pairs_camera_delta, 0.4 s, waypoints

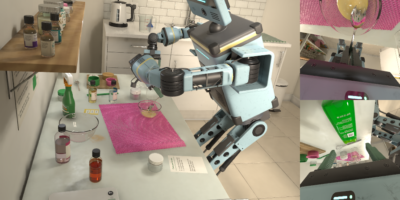R 7 -213 1886, -6 97 -25, 99 8 7, 92. L 55 -29 1470, 54 73 41, -9 -44 90, 9. Base. Camera 714, 10 -90 -43

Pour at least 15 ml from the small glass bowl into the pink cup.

R: position x=+5 y=-4 z=-57 rotation rx=+1.2 ry=-9.9 rz=-1.8 grip=-22 | L: position x=+6 y=-13 z=-16 grip=-8 | base forward=+0 left=+0 turn_left=+0.0
